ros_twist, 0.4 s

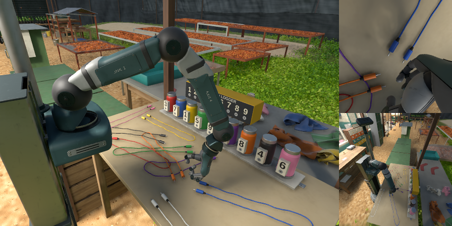R 412 -146 940, -47 72 -51, -6 -60 -80, 21, tips 17 22 106, 17 72 108, 6 43 74. Base. Camera 5 -672 1540, 46 76 -46, 85 -52 0

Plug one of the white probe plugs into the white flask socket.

twist: {linear: {x: -0.077, y: -0.036, z: 0.003}, angular: {x: -0.32, y: 0.55, z: -1.08}}
gripper: {position: 0.021}
thumb: {thumb_x: 0.000, thumb_y: 0.000, thumb_z: 0.000}
index: {index_x: 0.000, index_y: 0.000, index_z: 0.000}
middle: {middle_x: 0.000, middle_y: 0.000, middle_z: 0.000}
cmd_vel: {linear: {x: 0.000, y: 0.000}, angular: {z: 0.000}}
